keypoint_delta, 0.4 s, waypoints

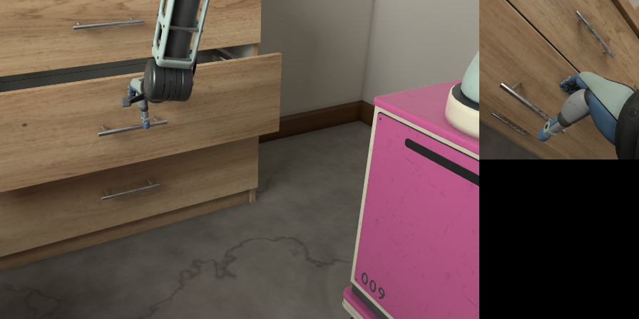R -236 414 1028, -22 89 40, -42 -45 79, 81, tips 13 -11 103, 18 90 103, 4 89 105, -10 90 102, -24 88 86. Camera 548, 0 47 88, 100 0 0

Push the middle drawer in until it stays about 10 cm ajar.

R492499520498501500497500499t500500500i501507497m500514496r500509496
